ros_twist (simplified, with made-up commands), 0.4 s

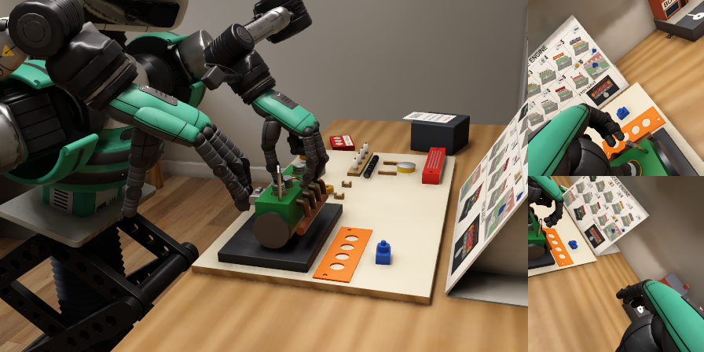R 460 -398 1027, 0 1 -100, 87 50 1, 96, tips 15 -12 123, 21 106 124, 4 106 125, -13 107 122, -28 104 102. L 476 -89 944, -3 0 -100, -100 -1 3, 29, tips 15 -24 125, 24 -69 125, 6 -69 125, -10 -40 66, -21 -39 59. Base. Camera 758 -907 1256, -35 87 -34, 93 36 -6

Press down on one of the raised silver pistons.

right_twist: {linear: {x: 0.000, y: 0.000, z: 0.000}, angular: {x: 0.00, y: 0.00, z: 0.00}}
right_gripper: {position: 0.096}
right_thumb: {thumb_x: 0.000, thumb_y: 0.000, thumb_z: 0.000}
right_index: {index_x: 0.000, index_y: 0.000, index_z: 0.000}
right_middle: {middle_x: 0.000, middle_y: 0.000, middle_z: 0.000}
right_ring: {ring_x: 0.000, ring_y: 0.000, ring_z: 0.000}
right_little: {little_x: 0.000, little_y: 0.000, little_z: 0.000}
left_twist: {linear: {x: 0.000, y: 0.000, z: 0.012}, angular: {x: 0.00, y: 0.00, z: 0.00}}
left_gripper: {position: 0.028}
left_thumb: {thumb_x: -0.001, thumb_y: 0.003, thumb_z: 0.000}
left_index: {index_x: 0.000, index_y: 0.000, index_z: 0.000}
left_middle: {middle_x: 0.000, middle_y: 0.000, middle_z: 0.000}
left_ring: {ring_x: 0.000, ring_y: 0.000, ring_z: 0.000}
left_little: {little_x: 0.000, little_y: 0.000, little_z: 0.000}
cmd_vel: {linear: {x: 0.000, y: 0.000}, angular: {z: 0.000}}
